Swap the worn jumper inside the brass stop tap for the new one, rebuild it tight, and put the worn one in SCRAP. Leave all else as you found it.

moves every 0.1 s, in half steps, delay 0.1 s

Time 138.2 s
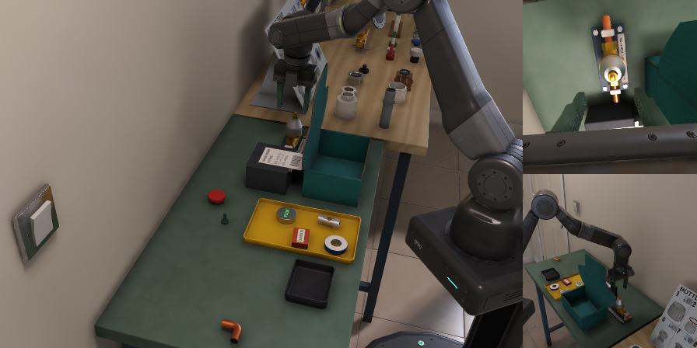C536 R532690593500600500595500470063e582584530

R433516412
R435516410498498500500
R435514412498496500500
R435514412
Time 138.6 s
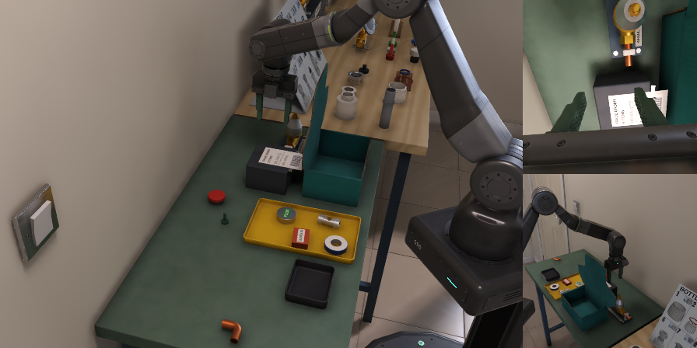C536 R517692575500600500596500472063e575584521

R435516412500496502500
R435514412
R435514412500496500500
R436516414
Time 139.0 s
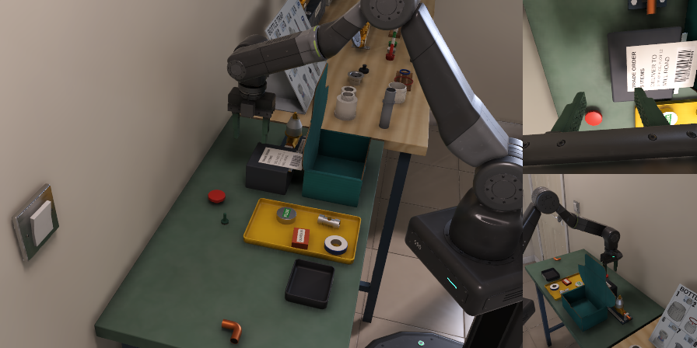C536 R503696556500600500597500474063e568587512

R436518414498496500500
R439526419
R456550440500498502500
R476572464
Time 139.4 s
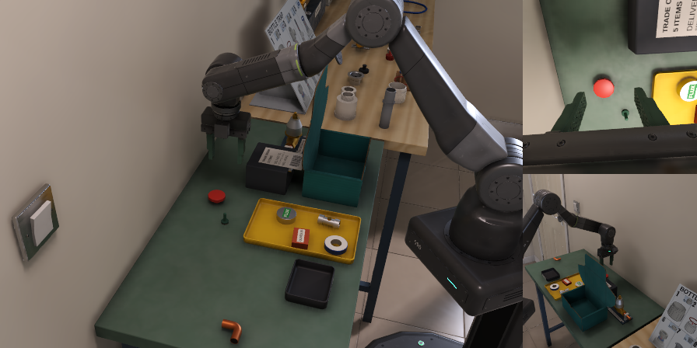C536 R488701537501600500597499477063e559593504

R490564484
R499542494
R504518499
R504504499
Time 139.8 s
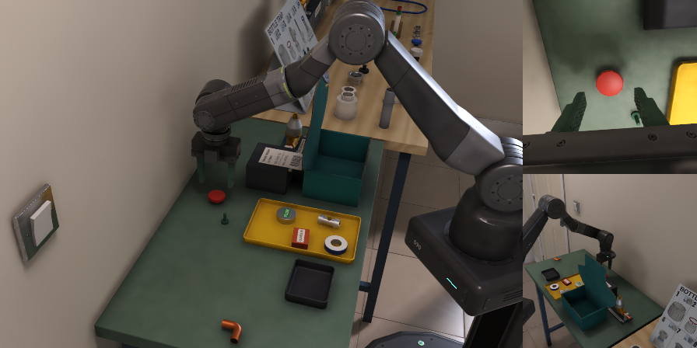C536 R484714532500600500597500477063e553600502

hold
hold
R502508500
R502522500
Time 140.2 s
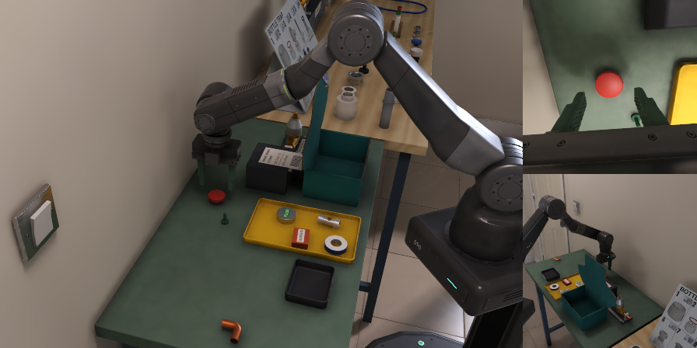C536 R484715532500600500597500477063e552600502

R502532502
R502536502
R502532500
R502524498500500500460
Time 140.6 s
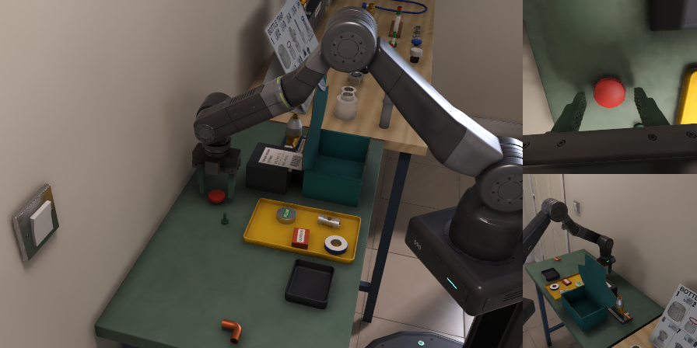C536 R484722533500600500597500477063e550604503

R504514499500500500460
R504508499500500500460
hold
hold
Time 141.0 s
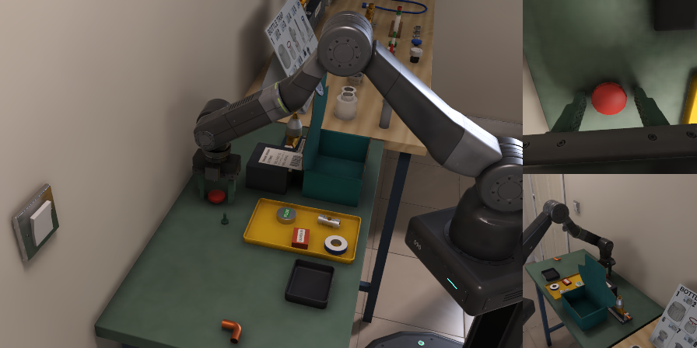C536 R485726533500600500597500477059e548606503

R502498500500500502460
R502498500500500502490
R502498500500500500490
R502498500500500500490
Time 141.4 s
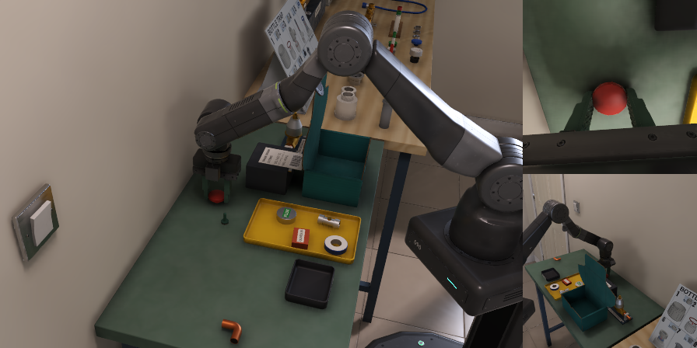C536 R484726533500600500597500477042e548606503

hold
hold
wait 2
R502484498
R502466498
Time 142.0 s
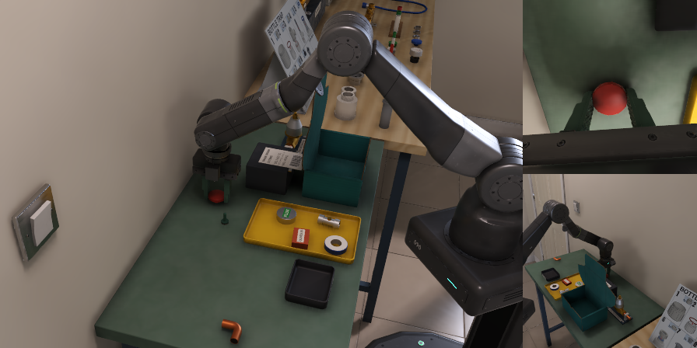C536 R484725533500600500597500477042e548606503

R502438500
R505418503
R512408516
R520412533
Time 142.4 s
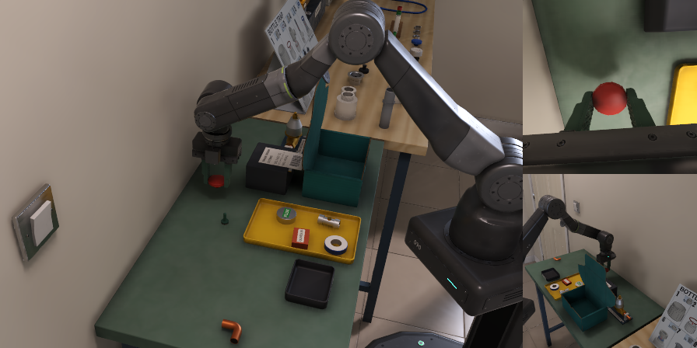C536 R485711533499600500597501477042e553599502

R532434559
R543460581
R549474590
R551476589
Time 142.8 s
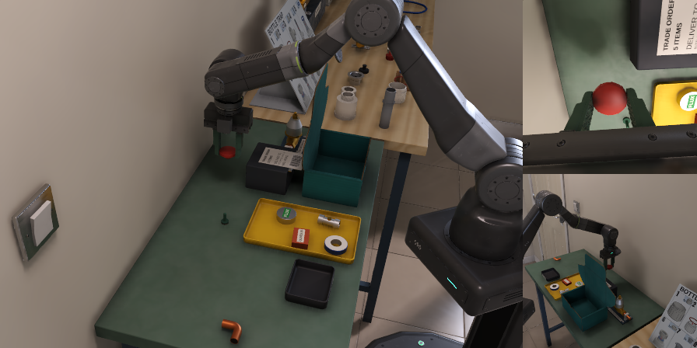C536 R492699548500600500597500477042e561592508

R556476586
R560476583
R563476580
R566476577
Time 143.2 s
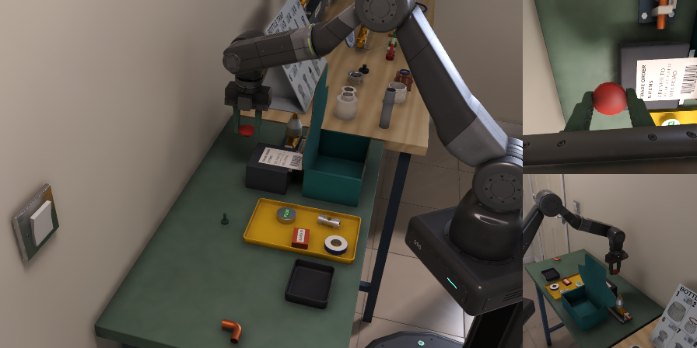C536 R504694567499600500597500477042e567589517

R568476575
R572476574
R575476571
R576478567
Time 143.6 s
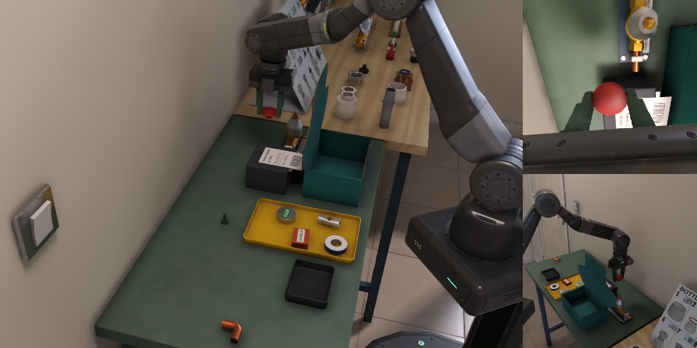C536 R519689583499600500597500477042e575586525

R576486565
R572500558
R549522538
R524538517
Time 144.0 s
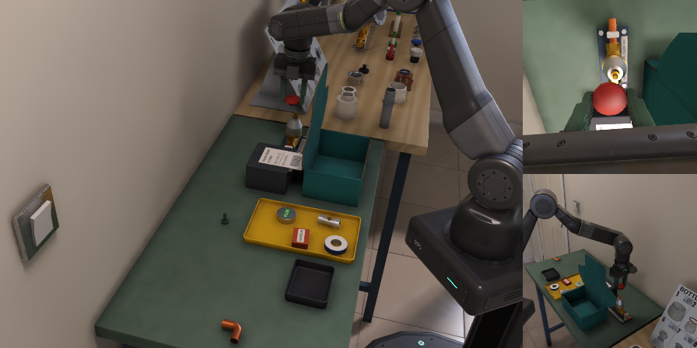C536 R534688597499600500597501477042e583584531

R507534505
R502520500
R502512498
R502512498
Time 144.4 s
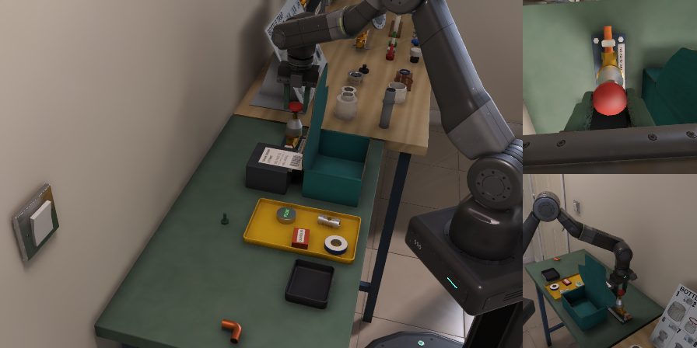C536 R536695598500600500597500477042e582586534

hold
hold
R502510500
R502518500
R502526500
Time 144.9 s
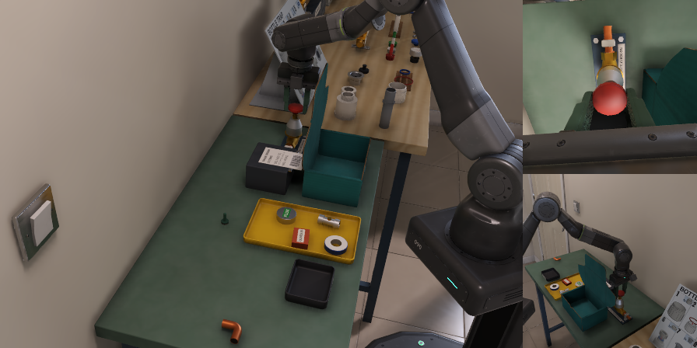C536 R536695598499600500597501477042e582587535

R502534500
R502526500
R500532500
R500534500
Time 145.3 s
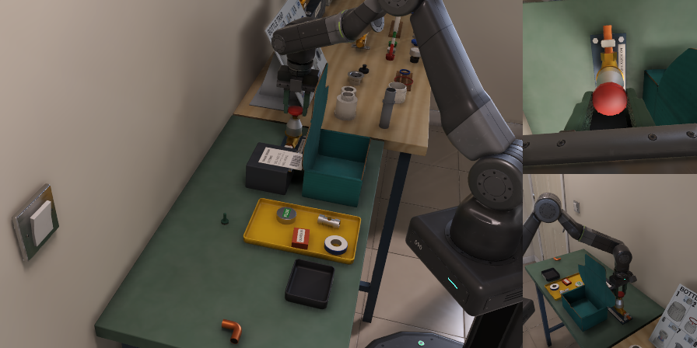C536 R536697598500600500597500477042e581588536

hold
R502524500
R502514500
R502504500
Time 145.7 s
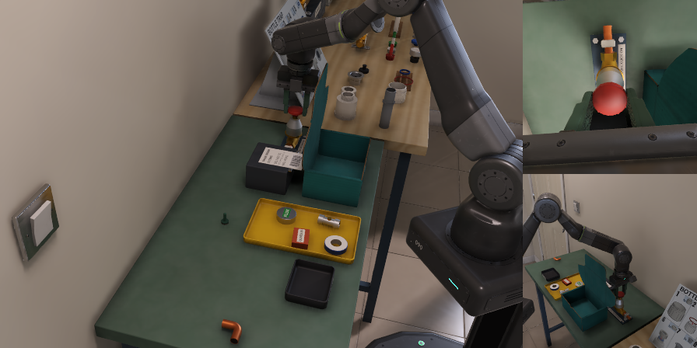C536 R536697598500600500597500477042e581588536

R502496500
R502494500
hold
hold
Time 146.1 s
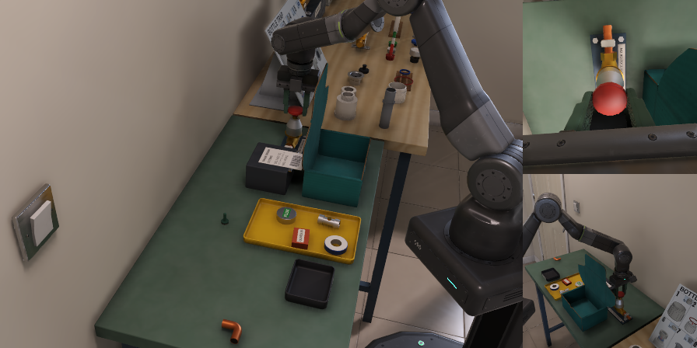C536 R536697598500600500597500477042e581588535

R502498498
hold
hold
hold
R502498498500500500526
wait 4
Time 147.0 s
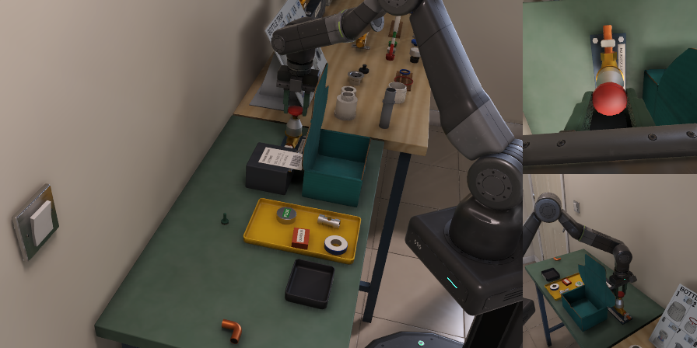C536 R536697598500600500597500477050e581587535

hold
R502498500
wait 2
R502482500
R499464496500500500462
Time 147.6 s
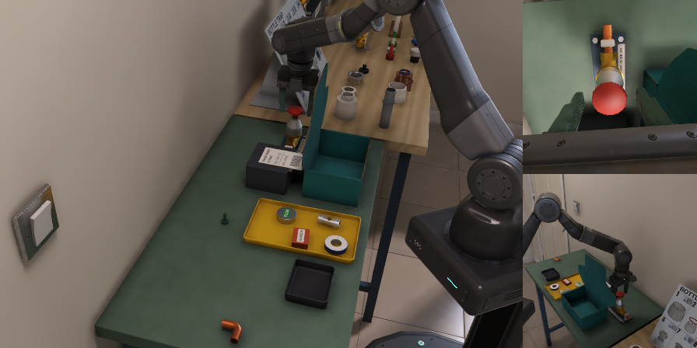C536 R536697598500600500597500477068e581587535

R489450478
R477448454
R465472426
R455502410
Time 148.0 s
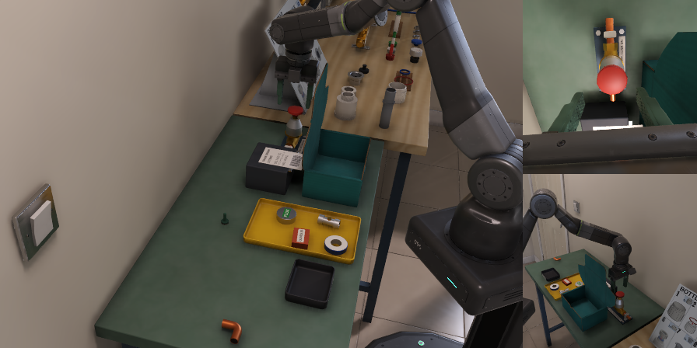C536 R533688593500600500597500477062e583583530

R452518402
R452520402
R452520402
R454520404
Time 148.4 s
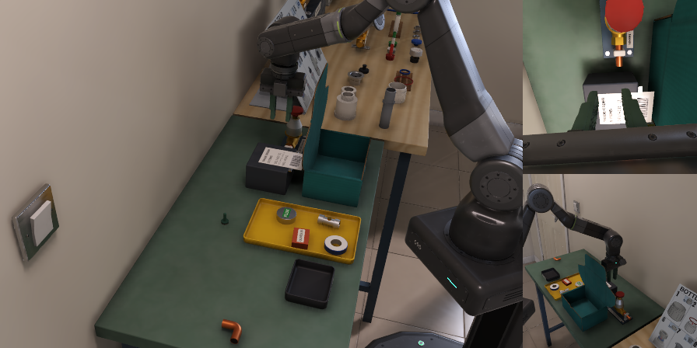C536 R523690573500600500597500477030e579581520

R454520404
R453520402
R452520402
R452518404
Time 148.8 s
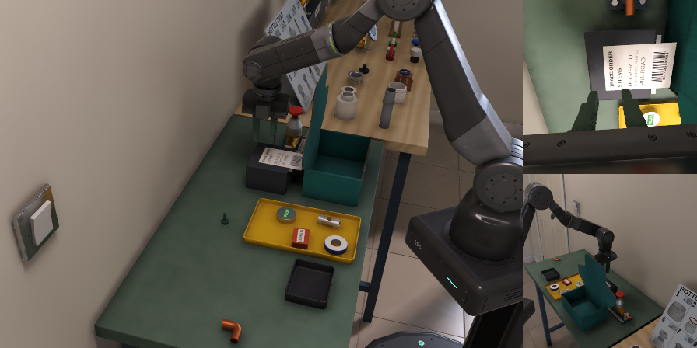C536 R512695552500600500597500477030e574581510

R454518404
R454520404
R454520404
R454522406
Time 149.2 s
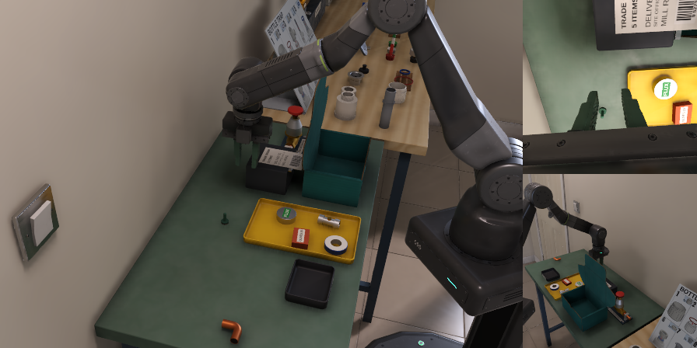C536 R501700531500600500597500477030e567584500

R459534417
R468546431
R483546459
R495536485
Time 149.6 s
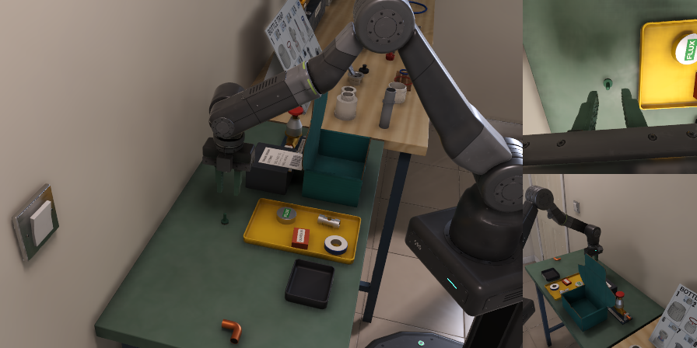C536 R492707513500600500597500477030e560590491

R502518498
hold
hold
hold
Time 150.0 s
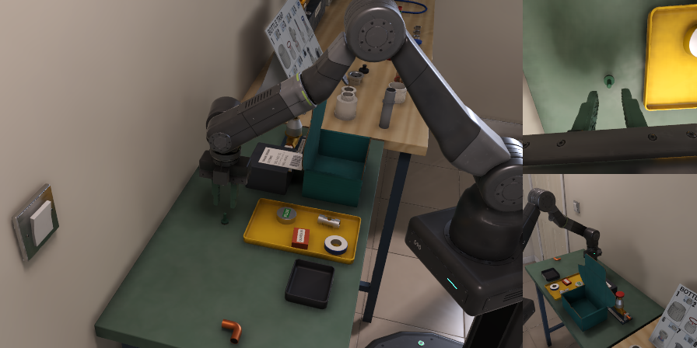C536 R491713511500600500597500477030e557593490

hold
R502510500
R502522500
R502530502
R502532502
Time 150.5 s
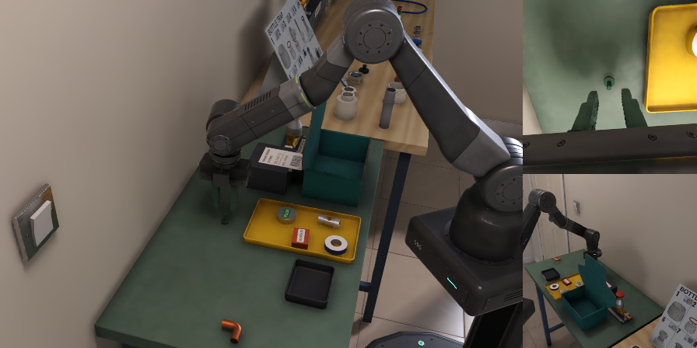C536 R491715511500600500597500477030e556594491

R502530500
R502524500500500500470
R502516500
R502508500
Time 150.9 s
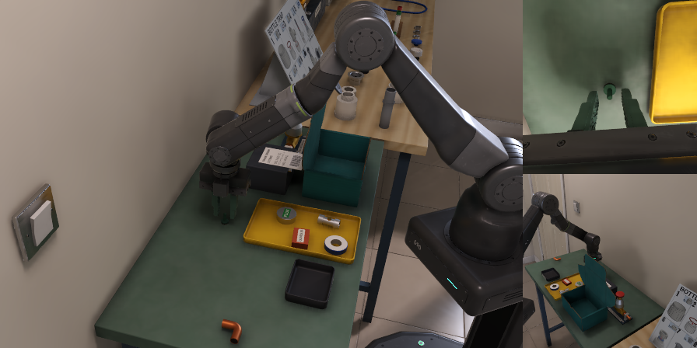C536 R491722511500600500597500477030e553597491

hold
hold
hold
hold
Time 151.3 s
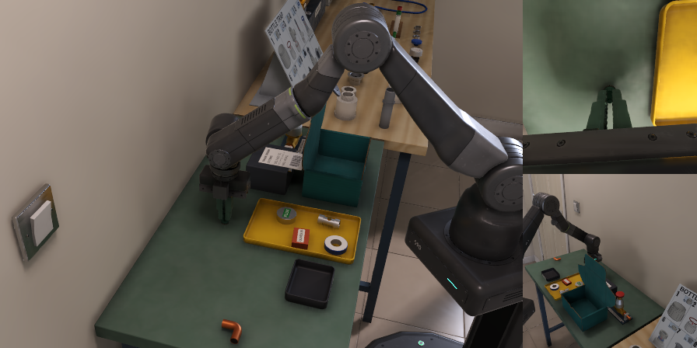C536 R491723512500600500597500477006e552598491

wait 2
R503484497
R503464497
R502436500
R503416497
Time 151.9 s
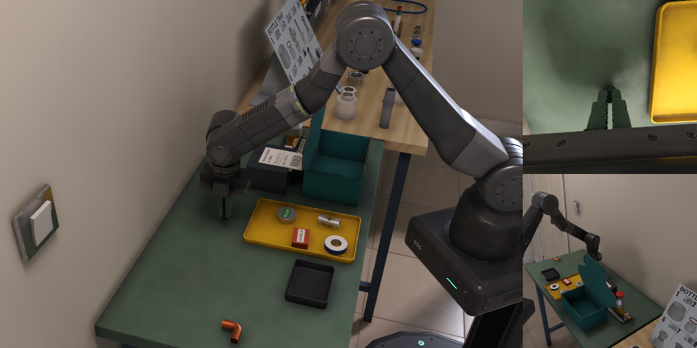C536 R491720511500600500597500477006e554596491

R518410482
R538422461
R556452440
R569482425
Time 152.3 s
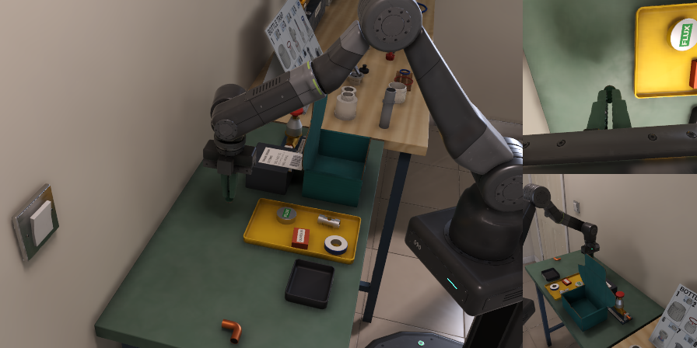C536 R494702507500600500597500477006e565585488

R574496420
R574498420
R575498422
R577500421
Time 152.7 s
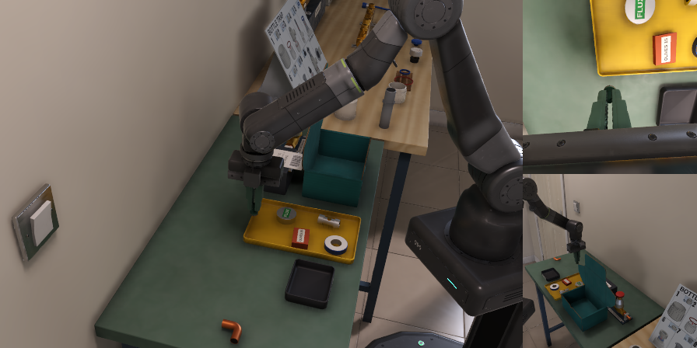C536 R510700491500600500597500477006e576577480

R576500419
R574500420
R574500420
R571506425
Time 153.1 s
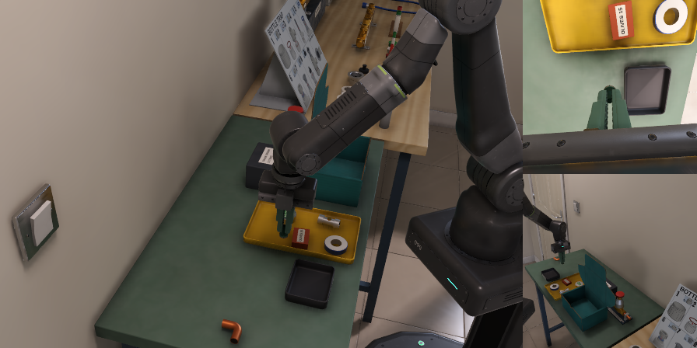C536 R526700473500600500597500477006e586571472

R558532440
R540558460
R518558482
R505540495
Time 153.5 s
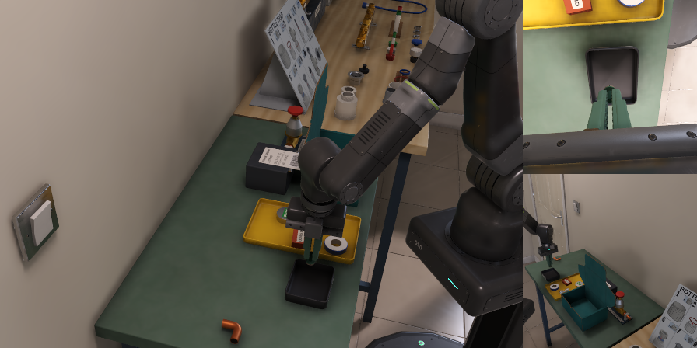C536 R538707460500600500597500477006e589571465

R502518500
R502504502
hold
hold
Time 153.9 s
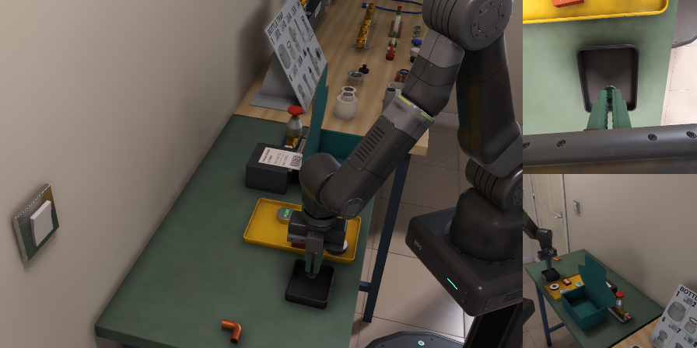C536 R539712459500600500597500477006e585574462

hold
hold
hold
R500498502
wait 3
R502508502
R502520502
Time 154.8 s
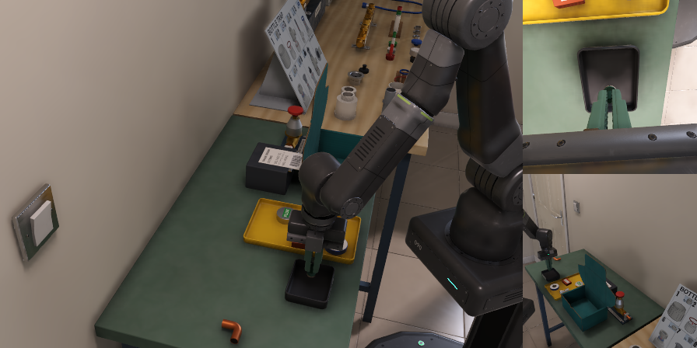C536 R538713459500600500597500477006e585574462

R502530500
R502534500
R502528502
R502518502
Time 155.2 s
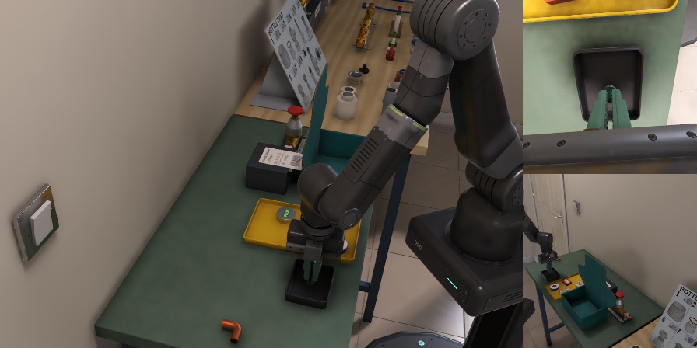C536 R539719459500600500597500477006e580577460

R502514502
R502512500
hold
hold
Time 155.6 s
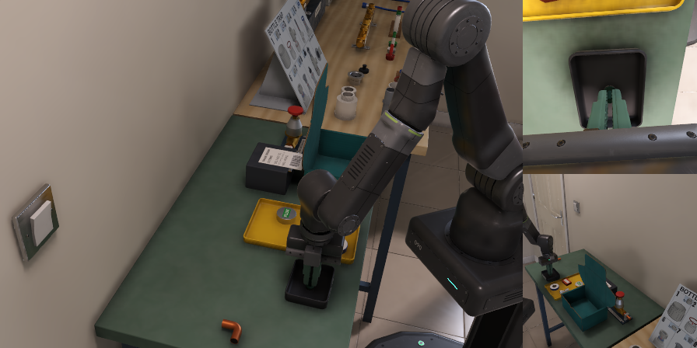C536 R539722459500600500597500477006e577579459

R500502502500500502520
hold
hold
hold
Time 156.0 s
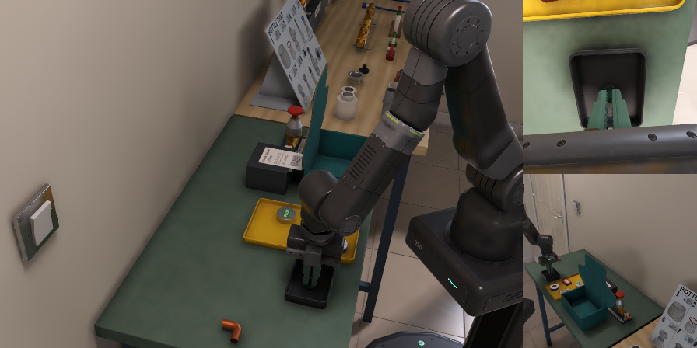C536 R539722459500600500597500477016e578579459

hold
hold
R502496500
R502486500
R502472500
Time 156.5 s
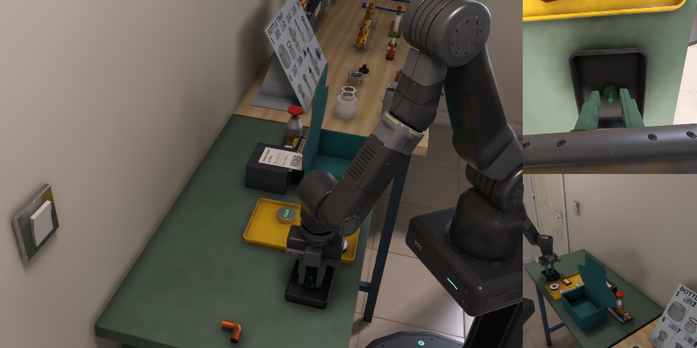C536 R538722459500600500597500477026e577580459

R502448502
R507428503500500500534
R517416504
R532414507
